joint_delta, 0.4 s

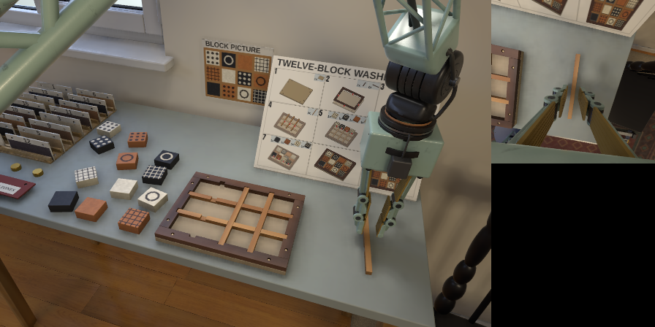R joints 30 53 88 0 40 -34, 792 -437 55, 0 0 -100, 8 -100 0, 29. Torso joints 143. Camera 193 -326 614, 77 22 -60, 30 -96 3

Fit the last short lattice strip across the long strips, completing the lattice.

R499518497500485496500
